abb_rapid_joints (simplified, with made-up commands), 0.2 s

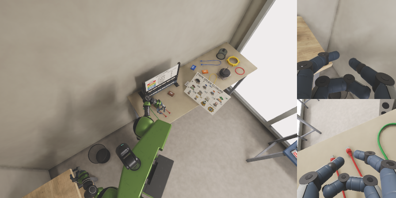R joints 64 9 81 -69 -99 -127, 84 -615 930, -64 24 -73, 64 70 -33, 0, tips 0 -13 146, 12 21 146, -12 -22 97. L joints 17 -18 144 58 -63 74, 509 240 1205, 92 10 -39, 22 -94 27, 0, tips 0 13 145, 12 -21 147, -12 21 97. Torso joints 728. Base. Camera -102 15 2552, 22 -39 -89, -91 -40 -5
T_ROB_R: MoveAbsJ [64.4,9.4,80.9,-69.4,-98.7,-126.6], v10, fine, tool0;
T_ROB_R: g_MoveTo 0.0;
T_ROB_R: Set_thumb [0.0,-12.6,145.8];
T_ROB_R: Set_index [11.5,21.4,146.2];
T_ROB_R: Set_middle [-11.5,-21.8,97.5];
T_ROB_L: MoveAbsJ [17.3,-18.3,144.3,57.6,-63.2,74.3], v10, fine, tool0;
T_ROB_L: g_MoveTo 0.0;
T_ROB_L: Set_thumb [0.0,12.9,145.3];
T_ROB_L: Set_index [11.5,-21.2,146.6];
T_ROB_L: Set_middle [-11.5,21.5,97.2];
Set_torso [727.8];
Set_base [0.0,0.0,0.0];

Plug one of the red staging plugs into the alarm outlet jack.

T_ROB_R: MoveAbsJ [65.7,12.0,71.4,-70.1,-97.1,-122.7], v200, fine, tool0;
T_ROB_R: g_MoveTo 0.5;
T_ROB_R: Set_thumb [0.0,-12.0,145.5];
T_ROB_R: Set_index [11.5,21.3,146.3];
T_ROB_R: Set_middle [-11.5,-22.0,96.8];
T_ROB_L: MoveAbsJ [17.3,-18.3,144.3,57.5,-63.1,74.3], v10, fine, tool0;
T_ROB_L: Set_thumb [0.0,12.6,145.3];
T_ROB_L: Set_index [11.5,-21.6,147.3];
T_ROB_L: Set_middle [-11.5,21.6,97.0];
